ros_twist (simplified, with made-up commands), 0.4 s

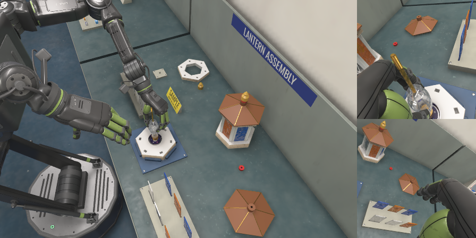R 400 -285 1200, 0 0 -100, 100 0 0, 96, tips 15 -12 123, 21 106 124, 4 106 125, -13 107 122, -28 104 102. L 512 -53 893, -18 -31 -93, -88 48 0, 28, tips 16 -26 124, 24 -68 126, 6 -68 125, -10 -43 56, -22 -42 51. Base. Camera 547 -664 1731, 6 60 -80, 100 -10 0

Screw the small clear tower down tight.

right_twist: {linear: {x: 0.000, y: -0.001, z: 0.000}, angular: {x: 0.00, y: 0.00, z: 0.00}}
right_gripper: {position: 0.096}
right_thumb: {thumb_x: 0.000, thumb_y: 0.000, thumb_z: 0.000}
right_index: {index_x: 0.000, index_y: 0.000, index_z: 0.000}
right_middle: {middle_x: 0.000, middle_y: 0.000, middle_z: 0.000}
right_ring: {ring_x: 0.000, ring_y: 0.000, ring_z: 0.000}
right_little: {little_x: 0.000, little_y: 0.000, little_z: 0.000}
left_twist: {linear: {x: 0.001, y: -0.002, z: 0.003}, angular: {x: -0.01, y: -0.01, z: -0.06}}
left_gripper: {position: 0.013}
left_thumb: {thumb_x: 0.000, thumb_y: 0.000, thumb_z: 0.000}
left_index: {index_x: 0.000, index_y: 0.000, index_z: 0.000}
left_middle: {middle_x: 0.000, middle_y: 0.000, middle_z: 0.000}
left_ring: {ring_x: 0.000, ring_y: 0.000, ring_z: 0.000}
left_little: {little_x: 0.000, little_y: 0.000, little_z: 0.000}
cmd_vel: {linear: {x: 0.000, y: 0.000}, angular: {z: 0.000}}
